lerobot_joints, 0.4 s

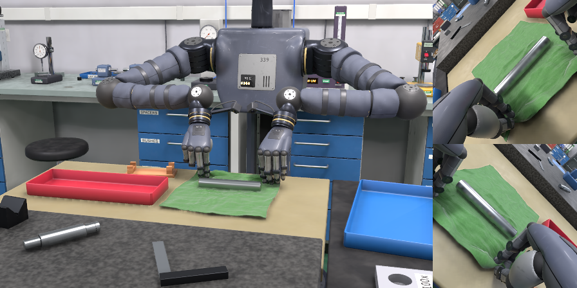R joints 68 38 -85 125 35 -81 74, 466 -66 814, 1 0 -100, 97 23 1, 0, tips 16 32 123, 24 44 124, 6 43 123, -10 41 57, -21 41 52. L joints 67 46 -84 129 35 -80 74, 460 111 816, 1 0 -100, -98 18 -1, 0, tips 15 -38 126, 23 -50 126, 4 -48 126, -12 -47 122, -27 -49 109. Torso joints 599. Base. Camera 1682 349 1238, -92 -29 -26, -29 96 -1
{"right_j1.pos": 67.9, "right_j2.pos": 38.0, "right_j3.pos": -84.8, "right_j4.pos": 124.5, "right_j5.pos": 35.2, "right_j6.pos": -81.3, "right_j7.pos": 73.6, "right_grip.pos": 0, "right_thumb_x.pos": 15.8, "right_thumb_y.pos": 32.1, "right_thumb_z.pos": 123.2, "right_index_x.pos": 24.0, "right_index_y.pos": 44.3, "right_index_z.pos": 123.7, "right_middle_x.pos": 6.1, "right_middle_y.pos": 43.0, "right_middle_z.pos": 123.1, "right_ring_x.pos": -9.7, "right_ring_y.pos": 41.0, "right_ring_z.pos": 57.3, "right_little_x.pos": -21.4, "right_little_y.pos": 40.8, "right_little_z.pos": 51.8, "left_j1.pos": 66.9, "left_j2.pos": 46.1, "left_j3.pos": -83.8, "left_j4.pos": 128.8, "left_j5.pos": 35.2, "left_j6.pos": -79.9, "left_j7.pos": 73.6, "left_grip.pos": 0, "left_thumb_x.pos": 14.6, "left_thumb_y.pos": -38.2, "left_thumb_z.pos": 125.6, "left_index_x.pos": 22.6, "left_index_y.pos": -50.1, "left_index_z.pos": 125.5, "left_middle_x.pos": 4.4, "left_middle_y.pos": -48.3, "left_middle_z.pos": 126.1, "left_ring_x.pos": -12.5, "left_ring_y.pos": -46.6, "left_ring_z.pos": 122.0, "left_little_x.pos": -27.1, "left_little_y.pos": -49.2, "left_little_z.pos": 109.5, "t1.pos": 599.4, "forward.pos": 0.0, "left.pos": 0.0, "turn_left.pos": 0.0}

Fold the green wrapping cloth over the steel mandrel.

{"right_j1.pos": 69.1, "right_j2.pos": 37.4, "right_j3.pos": -83.6, "right_j4.pos": 123.6, "right_j5.pos": 36.9, "right_j6.pos": -82.5, "right_j7.pos": 73.6, "right_grip.pos": 0, "right_thumb_x.pos": 17.1, "right_thumb_y.pos": 50.1, "right_thumb_z.pos": 117.4, "right_index_x.pos": 20.2, "right_index_y.pos": 37.6, "right_index_z.pos": 120.6, "right_middle_x.pos": 4.8, "right_middle_y.pos": 37.5, "right_middle_z.pos": 119.5, "right_ring_x.pos": -10.1, "right_ring_y.pos": 43.2, "right_ring_z.pos": 55.8, "right_little_x.pos": -21.1, "right_little_y.pos": 41.0, "right_little_z.pos": 51.5, "left_j1.pos": 67.9, "left_j2.pos": 45.2, "left_j3.pos": -82.7, "left_j4.pos": 127.3, "left_j5.pos": 37.0, "left_j6.pos": -81.3, "left_j7.pos": 73.6, "left_grip.pos": 0, "left_thumb_x.pos": 17.3, "left_thumb_y.pos": -64.8, "left_thumb_z.pos": 115.0, "left_index_x.pos": 20.2, "left_index_y.pos": -38.4, "left_index_z.pos": 120.4, "left_middle_x.pos": 4.9, "left_middle_y.pos": -40.2, "left_middle_z.pos": 122.0, "left_ring_x.pos": -12.5, "left_ring_y.pos": -47.1, "left_ring_z.pos": 122.0, "left_little_x.pos": -27.0, "left_little_y.pos": -49.2, "left_little_z.pos": 109.5, "t1.pos": 599.3, "forward.pos": 0.0, "left.pos": 0.0, "turn_left.pos": 0.0}
